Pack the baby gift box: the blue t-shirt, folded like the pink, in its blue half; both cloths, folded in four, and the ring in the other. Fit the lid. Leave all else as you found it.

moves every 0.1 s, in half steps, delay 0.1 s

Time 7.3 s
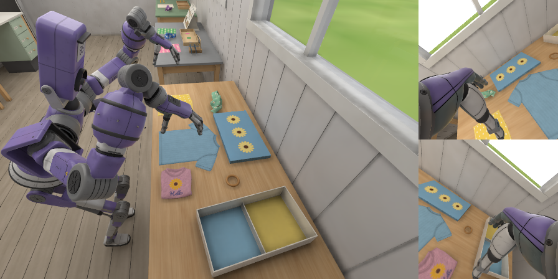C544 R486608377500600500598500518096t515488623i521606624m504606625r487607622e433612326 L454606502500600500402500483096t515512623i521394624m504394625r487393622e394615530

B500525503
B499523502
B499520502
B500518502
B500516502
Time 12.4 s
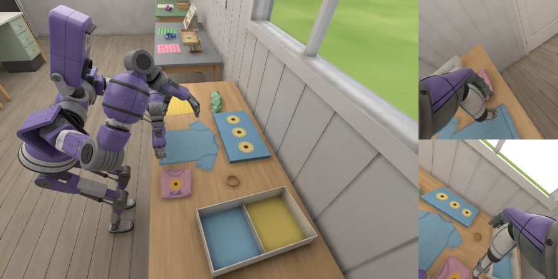C544 R482608399500600500598500519096t515488623i521606624m504606625r487607622e431612347 L449689419500600500481500598033t515477624i521429625m504429625r488428622e420655511

L486502498 B508500500
L481502496 B511500500
L475500495 B513500500
L473500495 B514500500
L473500495 B514500500
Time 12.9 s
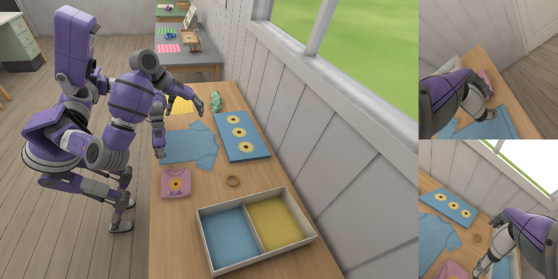C544 R487608400500600500598500519096t515488623i521606624m504606625r487607622e435612348 L448689419500600500481500598033t515477624i521429625m504429625r488428622e424655512

L477500495 B512500500
L479500495 B510500500
L481500496 B508500500
L490500499 B505500500
hold
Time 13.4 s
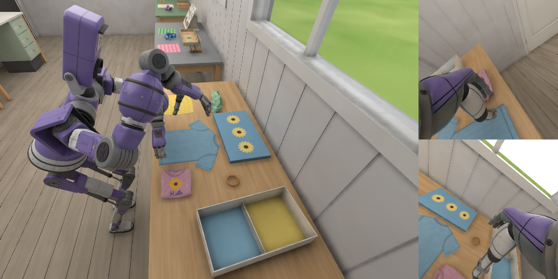C544 R493608401500600500598500519096t515488623i521606624m504606625r487607622e441612349 L448689419500600500481500598033t515477624i521429625m504429625r488428622e430656514

hold
hold
hold
R501502504504500501500
R499504510508500503500
